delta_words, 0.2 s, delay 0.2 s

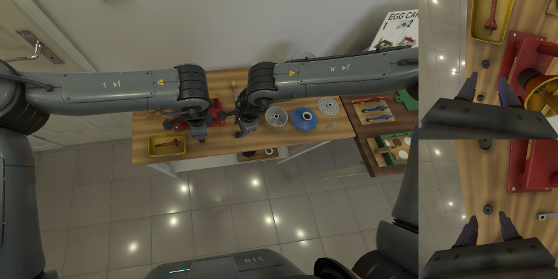R 124 608 248, -1 100 1, -28 -1 96, 47. L -34 570 227, 2 100 7, -11 -7 99, 47. Base. Camera 1491, 0 95 31, 100 0 0

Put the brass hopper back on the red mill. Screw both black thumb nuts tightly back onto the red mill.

R right 3 down 7 near 1 ccw 1 tipright 1 L down 46 near 2 tipnear 4 ccw 11 tipleft 1 B500500500
